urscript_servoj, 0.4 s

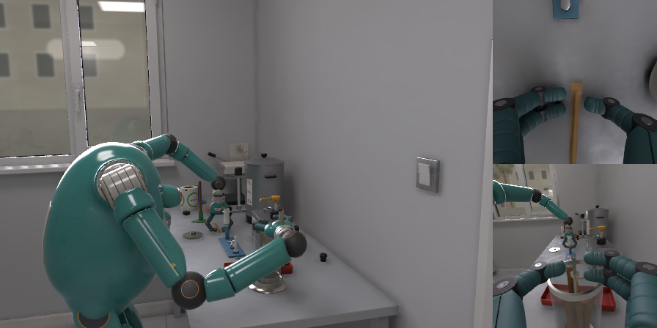R joints 33 30 3 90 118 -83 22, 465 -131 231, 1 100 1, 100 -1 0, 21, tips 0 -20 129, 12 18 131, -12 18 130. L joints 82 85 -110 83 109 -48 4, 415 526 2, -1 0 -100, -100 4 1, 21, tips 0 20 129, 12 -18 131, -12 -18 131. Torso joints 472. Base. Camera 79 -1420 614, 23 96 -15, 97 -24 -2
servoj([0.5775, 0.5296, 0.0490, 1.5664, 2.0548, -1.4465, 0.3811]) # right
rq_move(213) # right
set_thumb([0.000, -0.020, 0.129]) # right
set_index([0.012, 0.018, 0.131]) # right
set_middle([-0.012, 0.018, 0.130]) # right
servoj([1.4265, 1.4916, -1.9240, 1.4482, 1.8944, -0.8423, 0.0728]) # left
rq_move(213) # left
set_thumb([0.000, 0.020, 0.129]) # left
set_index([0.012, -0.018, 0.131]) # left
set_middle([-0.012, -0.018, 0.131]) # left
set_torso([0.472])
set_base([0.000, 0.000, 0.0000])

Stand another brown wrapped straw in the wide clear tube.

servoj([0.5789, 0.5292, 0.0482, 1.5656, 2.0541, -1.4459, 0.3815]) # right
set_index([0.012, 0.019, 0.131]) # right
servoj([1.4165, 1.4828, -1.9188, 1.4366, 1.8976, -0.8393, 0.0714]) # left
set_base([0.000, 0.000, 0.0001])
